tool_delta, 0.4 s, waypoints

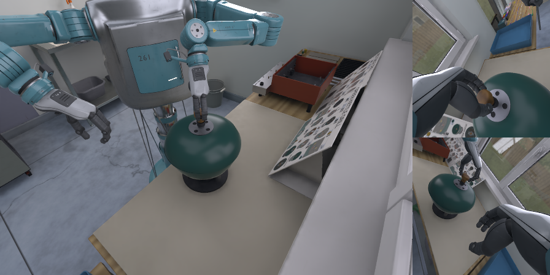R -308 350 395, 0 100 1, 99 0 -17, 39, tips 15 20 125, 24 73 125, 6 74 125. L -41 387 529, 0 100 0, -19 0 98, 33, tips 16 -23 124, 24 -71 126, 6 -72 125. Base. Camera 1492, -4 68 73, 100 5 0

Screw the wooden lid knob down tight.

R501500500500500500499t500501500i500500500m500500500 L497501501500500594484t500488497i499506498m500507498 B500500500
